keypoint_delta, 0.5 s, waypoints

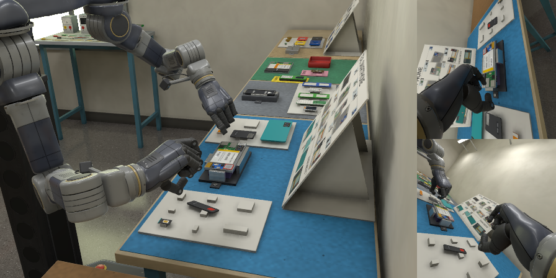R -46 407 760, 60 64 48, 50 -77 40, 18, tips 17 24 107, 17 70 108, 6 44 74, -10 40 66, -22 39 59. L 23 465 1101, 35 93 8, -23 0 97, 12, tips 17 -27 106, 17 -66 108, 6 -43 74, -10 -40 66, -21 -39 59. Base. Camera 528, -2 40 91, 100 4 0

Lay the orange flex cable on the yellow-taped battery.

R500500500502497501497504497t500501500i500500500m500500500r500500500l500500499 L529501572450511501463511527t501492498i501508497m500500500r500500499l500500500 B500500500
